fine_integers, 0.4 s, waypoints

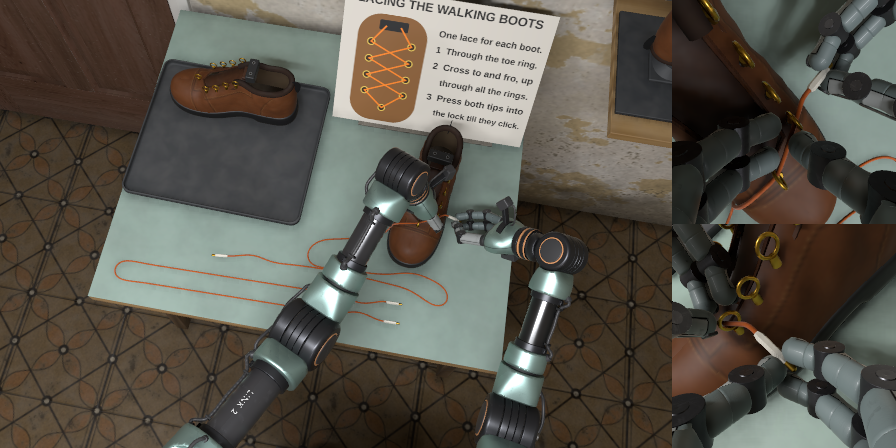R 710 -68 834, 25 74 -62, 79 -53 -31, 0, tips 0 -7 144, 12 7 146, -12 3 145. L 697 -3 860, 17 -28 -94, -67 -74 10, 4, tips 0 12 145, 12 -10 147, -12 -10 147. Base. Camera 142 16 2144, 35 11 -93, 32 -95 1
71031,-6805,83424,-21661,-9549,-7770,0,0,-732,14443,1152,722,14621,-1151,280,14472,69747,-346,86022,27209,-10255,3829,442,0,1159,14536,1151,-992,14657,-1152,-994,14672,0,0,0

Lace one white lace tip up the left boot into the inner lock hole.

71981,-7770,83970,-21669,-9550,-7776,0,0,-290,14248,1152,198,14408,-1152,178,14435,69756,-349,86019,27209,-10256,3830,441,0,1116,14527,1152,-1042,14647,-1152,-1029,14665,-2,-17,3
